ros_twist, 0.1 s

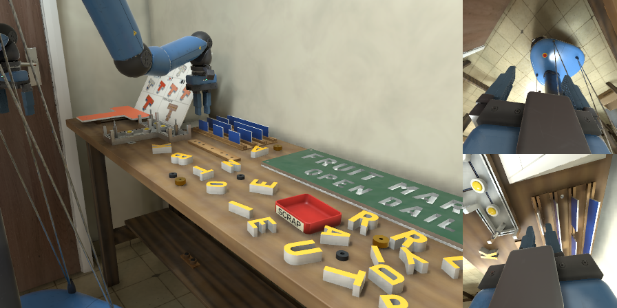R 562 -254 77, -1 0 -100, 85 -53 0, 24. L 229 231 106, 0 0 -100, 10 -100 0, 94. Base. Camera -595 -892 360, 86 40 -32, 41 -91 -1

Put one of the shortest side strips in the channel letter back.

right_twist: {linear: {x: 0.002, y: -0.005, z: -0.031}, angular: {x: 0.02, y: 0.01, z: 0.07}}
right_gripper: {position: 0.024}
left_twist: {linear: {x: 0.000, y: 0.000, z: 0.000}, angular: {x: 0.00, y: 0.00, z: 0.00}}
left_gripper: {position: 0.094}
cmd_vel: {linear: {x: 0.000, y: 0.000}, angular: {z: 0.00}}
